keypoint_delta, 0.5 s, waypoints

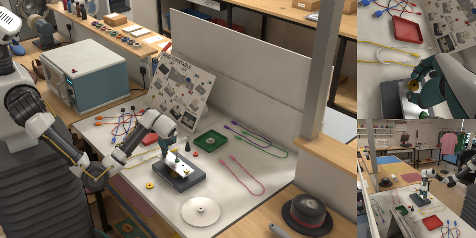R -105 1007 1281, -1 100 -1, -1 1 100, 28, tips 16 24 124, 24 66 125, 6 67 125, -10 41 57, -22 41 52. Camera 1955, -2 55 83, 100 5 0

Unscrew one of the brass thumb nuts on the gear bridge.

R499500500455500522546500480t500500500i500501500m500501500r500501508l501499505
